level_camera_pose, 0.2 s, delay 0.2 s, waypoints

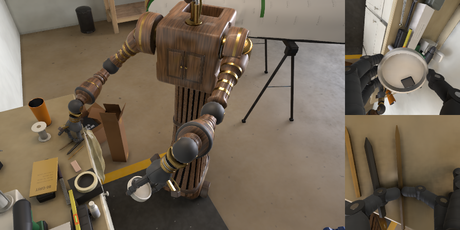R -567 1157 953, -25 94 -22, -82 -8 57, 1, tips 0 -13 129, 23 90 139, 0 6 131, -23 90 139. L -100 788 443, -61 79 -8, -62 -54 -57, 78, tips 0 49 145, 23 -40 146, 0 -47 146, -23 -42 147. Camera 1165, 0 70 71, 100 -1 0
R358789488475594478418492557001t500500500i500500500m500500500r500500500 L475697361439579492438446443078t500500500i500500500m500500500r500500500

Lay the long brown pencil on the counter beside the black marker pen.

R358791489475595479418491557000t500502499i500498501m500495498r500499501 L475697360440579492438447443064t500448484i500529494m500530496r500530494
